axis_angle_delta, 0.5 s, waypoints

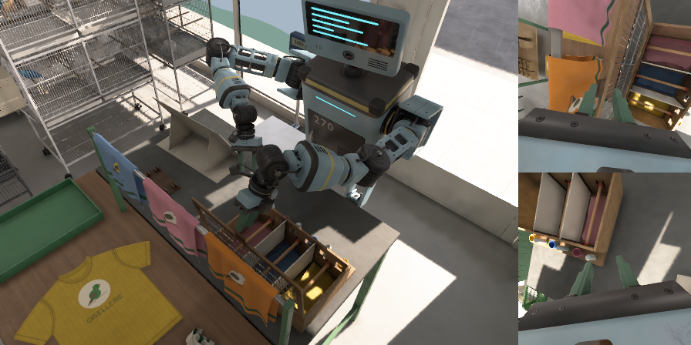R 400 -165 230, 32 39 -87, 46 -86 -22, 42. L 690 116 420, 39 -9 -92, -92 0 -39, 29. Base. Camera 1098 559 1242, -50 -48 -72, -69 72 0

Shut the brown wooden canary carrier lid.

right position: 0.0 -0.3 0.3; rotation: -0.03 -0.44 0.90 0.4
left position: 0.5 0.1 -0.1; rotation: 0.02 -0.95 0.30 0.5
base: 0.0 0.0 0.0
